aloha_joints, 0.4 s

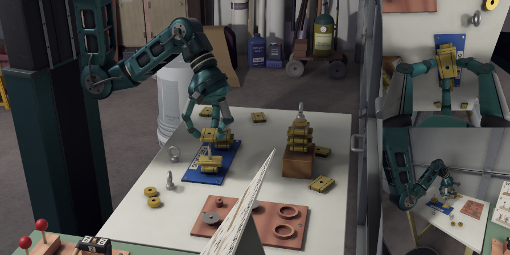R joints -13 -9 135 -19 -90 -156, 355 25 115, 0 0 -100, -95 31 0, 47, tips 0 -31 152, 28 16 152, -28 16 152. Torso joints 729. Base. Camera 904 -974 647, -47 78 -42, 87 50 -5
[-0.220, -0.155, 2.354, -0.333, -1.579, -2.718, 0.32, 0.000, -0.031, 0.152, 0.028, 0.016, 0.152, -0.028, 0.016, 0.152, 0.729, 0.000, 0.000, 0.000]

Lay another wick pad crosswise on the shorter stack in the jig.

[-0.229, -0.171, 2.334, -0.346, -1.539, -2.702, 0.30, 0.000, -0.031, 0.153, 0.026, 0.015, 0.152, -0.027, 0.015, 0.152, 0.729, 0.000, 0.000, 0.000]
